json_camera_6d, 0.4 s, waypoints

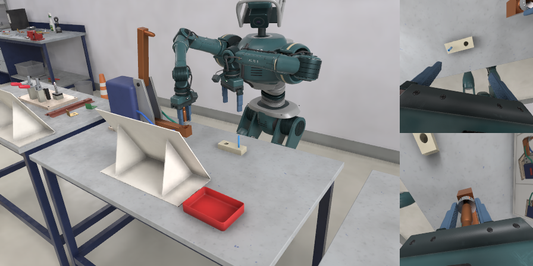R -65 -57 1466, 6 90 43, -64 37 -68, 39. L 137 -123 1407, 6 89 45, -42 -38 82, 110. Base. Camera 710, -6 -90 -44
{"right": {"position": [-0.065, -0.057, 1.466], "rotation": [0.770, 0.233, -0.594, -0.636, 0.369, -0.678], "gripper": 0.039}, "left": {"position": [0.137, -0.123, 1.407], "rotation": [-0.906, 0.237, -0.349, -0.418, -0.383, 0.824], "gripper": 0.110}, "base": [0.000, 0.000, 0.000]}

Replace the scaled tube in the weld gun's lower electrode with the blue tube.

{"right": {"position": [-0.066, -0.057, 1.465], "rotation": [0.978, -0.143, 0.150, 0.196, 0.413, -0.889], "gripper": 0.029}, "left": {"position": [0.137, -0.123, 1.407], "rotation": [-0.906, 0.238, -0.349, -0.418, -0.383, 0.824], "gripper": 0.110}, "base": [0.000, 0.000, 0.000]}
